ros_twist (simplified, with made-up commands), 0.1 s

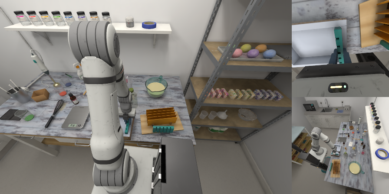R 95 -296 87, 0 17 -99, -100 -2 -1, 17. Base. Head -84 47. Camera -68 71 757, 7 -68 -73, -99 -11 0

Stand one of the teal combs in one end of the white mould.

twist: {linear: {x: -0.001, y: 0.001, z: -0.025}, angular: {x: 0.00, y: 0.00, z: 0.00}}
gripper: {position: 0.000}
cmd_vel: {linear: {x: 0.000, y: 0.000}, angular: {z: 0.00}}
head: {pan: 0.00, tilt: 0.00}
